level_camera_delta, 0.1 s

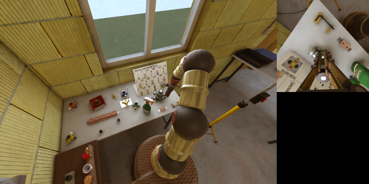R 289 837 616, -7 100 4, -41 1 -91, 8. Base. Camera 942, 0 79 61, 100 0 0

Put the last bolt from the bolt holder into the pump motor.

R499503500499500501492 B500500500
